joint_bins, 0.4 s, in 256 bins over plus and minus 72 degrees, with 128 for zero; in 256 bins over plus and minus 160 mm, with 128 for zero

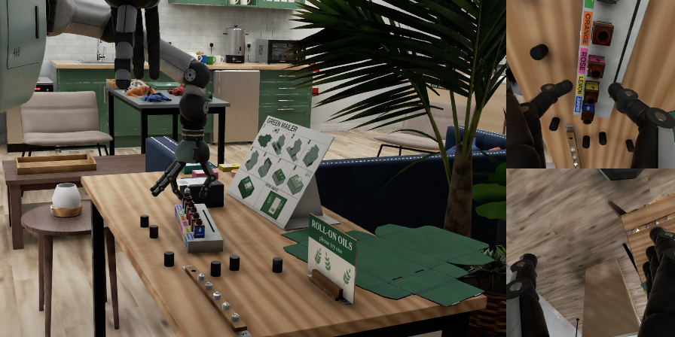R joints 165 55 -134 131 -84 42 62, 366 -303 499, 0 0 -100, 0 100 0, 126, tips 0 -75 145, 23 74 147, 0 74 147, -23 74 147. L joints 81 75 -107 102 -65 -7 -52, 415 461 122, -1 -1 -100, 97 23 -2, 42, tips 0 31 145, 23 -98 133, 0 -29 146, -23 -100 132. Torso joints 850. Base. Camera 487 -1164 566, 5 97 -22, 100 -5 3

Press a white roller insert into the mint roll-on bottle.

128 128 128 128 128 128 128 255 128 128 128 128 128 128 128 128 128 128 128 128 126 107 128 138 126 121 161 85 128 128 128 128 129 129 128 128 128 128 127 128 128 128 128 128
